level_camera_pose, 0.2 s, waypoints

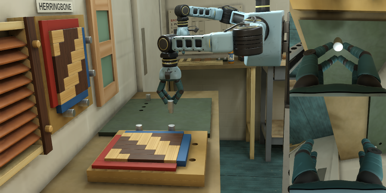R 209 214 1885, 0 100 0, -41 0 -91, 112, tips 19 -66 131, 19 66 131, -19 66 131, -19 -66 131. L 83 331 1252, -1 100 1, -98 -1 20, 20, tips 18 18 131, 19 -17 131, -19 -7 127, -19 8 127. Base. Camera 462, -2 24 97, 100 7 0
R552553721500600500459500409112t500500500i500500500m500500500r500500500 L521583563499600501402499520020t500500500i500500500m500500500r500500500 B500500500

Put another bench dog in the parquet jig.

L525583545500600500402500520005t500493497i500512496m500501500r500499500
